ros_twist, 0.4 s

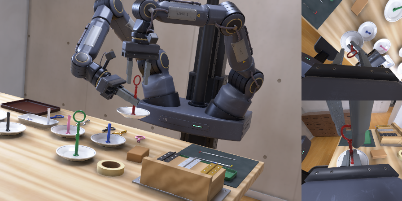R 535 -74 934, -3 92 -38, 100 3 0, 9. L 535 -75 1002, 0 0 -100, 63 -78 0, 45. Camera 1753 424 1223, -92 -34 -21, -36 92 12

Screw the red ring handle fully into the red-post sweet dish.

right_twist: {linear: {x: 0.000, y: 0.000, z: 0.000}, angular: {x: 0.00, y: 0.00, z: 0.00}}
right_gripper: {position: 0.000}
left_twist: {linear: {x: 0.000, y: 0.002, z: 0.000}, angular: {x: 0.00, y: 0.00, z: 2.08}}
left_gripper: {position: 0.045}
